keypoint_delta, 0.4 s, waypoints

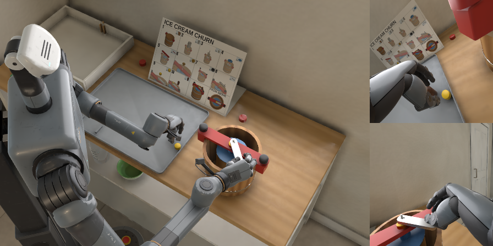R 168 1323 852, 21 59 78, 94 -35 1, 13, tips 17 32 123, 25 62 125, 6 62 125, -13 40 67. L -70 1487 1074, 1 100 0, -42 1 -91, 37, tips 17 -20 123, 26 -73 124, 6 -74 125, -13 -40 65. Base. Camera 1572, -2 79 61, 100 2 0

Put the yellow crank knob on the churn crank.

R500500500t500501499i500500500m500499499r500500499 L475488533497499496501499504t500501500i500500500m500499500r500499501 B500500500
